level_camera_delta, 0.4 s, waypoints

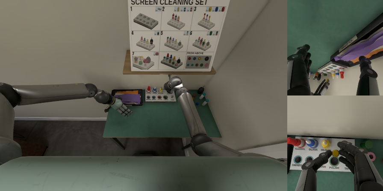R 198 666 551, 0 86 52, 99 -6 10, 17, tips 0 -17 145, 23 15 147, 0 17 147, -23 16 146. L -148 690 389, 39 89 23, -52 1 85, 126, tips 0 75 145, 23 -74 147, 0 -74 147, -23 -74 147. Base. Head 0 54. Camera 784, 0 81 58, 100 0 0

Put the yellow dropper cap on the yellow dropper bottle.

R462497532497496500485t500503499i500501499m500496499r500500500 L500500500t500500500i500500500m500501500r500500500 B500500500
